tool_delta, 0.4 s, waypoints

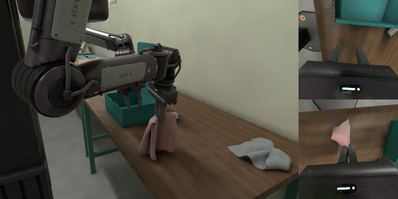R 33 288 651, -9 98 16, -48 -19 86, 3. L -64 314 825, 16 98 8, 86 -18 48, 42. Base. Camera 446, 0 33 94, 100 0 0

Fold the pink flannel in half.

R503475507494499500502 L500500500 B500500500
